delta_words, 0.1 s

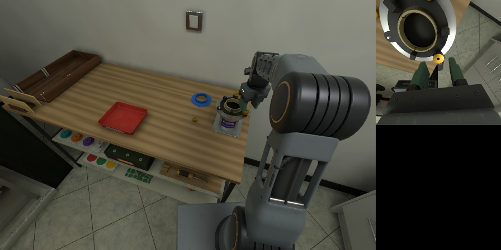R 252 473 506, 1 100 2, 97 -1 26, 44. Base. Head -2 50. Camera 661, 0 77 64, 100 0 0

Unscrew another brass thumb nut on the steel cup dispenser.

R down 3 away 1 cw 2 B500500500 E501500
